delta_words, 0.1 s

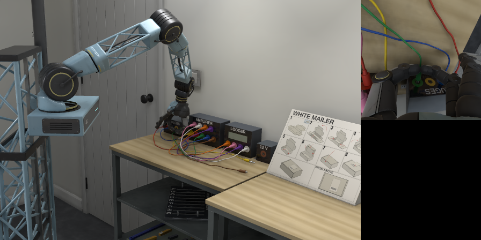R -21 714 2394, -17 98 14, -77 -22 59, 0, tips 0 -13 159, 30 99 174, 0 8 161, -30 96 176. Base. Camera 757, 0 26 97, 100 -1 0

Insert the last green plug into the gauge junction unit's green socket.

R right 3 away 3 tipaway 3 cw 3 tipleft 1t500508495i500498501m500489494r500499500 B500500500
